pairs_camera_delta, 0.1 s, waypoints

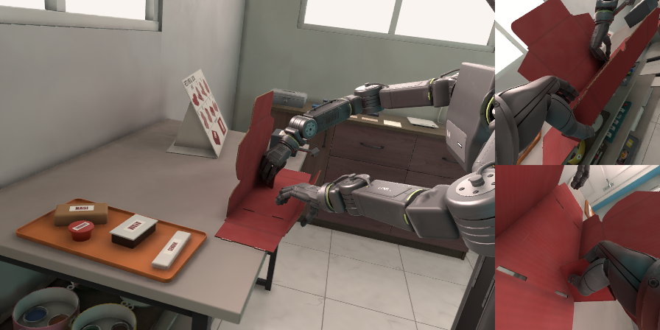R 64 46 1179, -41 84 37, -51 12 -85, 0, tips 15 30 101, 17 40 105, 3 35 104, -9 33 100, -19 38 91. L 117 116 946, -39 70 60, 58 69 -43, 62, tips 13 -2 104, 18 -77 105, 3 -77 105, -10 -77 102, -23 -78 90. Base. Camera 1261, 12 -93 -34

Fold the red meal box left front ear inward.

R: position x=-1 y=+13 z=+5 rotation rx=-0.2 ry=+0.0 rz=-1.3 thumb thumb_x=+4 thumb_y=+34 thumb_z=-22 index index_x=-3 index_y=-24 index_z=-14 middle middle_x=+2 middle_y=-10 middle_z=-6 ring ring_x=+0 ring_y=-1 ring_z=-1 little little_x=-4 little_y=+3 little_z=+1 | L: position x=-39 y=-17 z=+4 rotation rx=-0.8 ry=-1.2 rz=+0.1 grip=+18 thumb thumb_x=+0 thumb_y=+13 thumb_z=-1 index index_x=+0 index_y=-10 index_z=+0 middle middle_x=+0 middle_y=-13 middle_z=+0 ring ring_x=+0 ring_y=-13 ring_z=+0 little little_x=+0 little_y=-9 little_z=-4 | base forward=+0 left=+1 turn_left=+0.0
